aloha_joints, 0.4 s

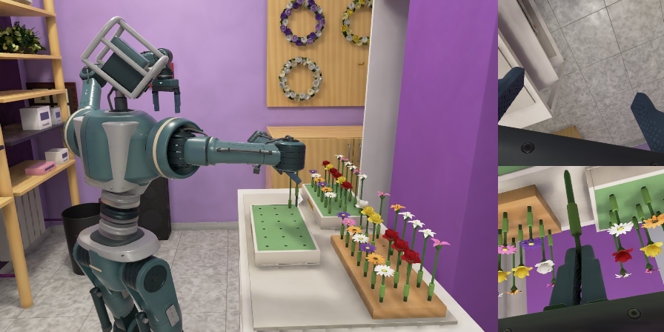R joints 85 64 -90 118 43 -101 105, 479 -389 227, 41 -57 -71, 81 59 -1, 4. L joints 140 39 -103 99 131 -103 61, 374 164 465, 0 0 -100, 0 100 0, 110. Torso joints 490. Base. Camera -700 -972 639, 80 54 -26, 56 -83 0
[2.435, 0.681, -1.799, 1.735, 2.279, -1.791, 1.057, 1.00, 1.484, 1.125, -1.573, 2.064, 0.748, -1.756, 1.829, 0.03, 0.490, 0.000, 0.000, 0.000]

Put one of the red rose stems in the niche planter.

[2.432, 0.684, -1.801, 1.744, 2.276, -1.784, 1.059, 1.00, 1.439, 0.800, -1.578, 1.881, 0.724, -1.831, 1.945, 0.00, 0.493, 0.000, 0.000, 0.000]
